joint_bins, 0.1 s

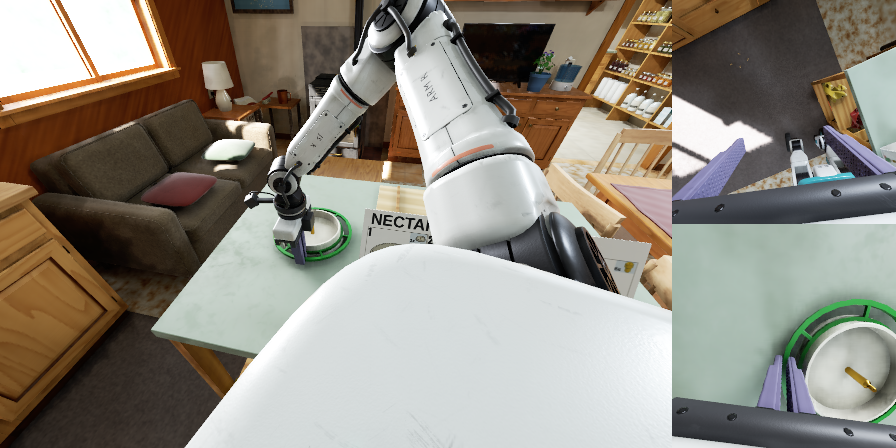R joints -45 132 3 104 -69 40 9, 411 -441 21, 2 -8 -100, 28 -96 8, 8. L joints 145 24 -124 74 -42 99 -141, 464 176 409, 0 0 -100, 0 -100 0, 128. Torso joints 397. Base. Head -62 40. Camera 110 -75 526, 36 -68 -64, -88 -47 0

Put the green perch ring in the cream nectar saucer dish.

128 128 128 128 128 128 128 0 128 128 128 128 128 128 128 255 128 128 128 128 128 128
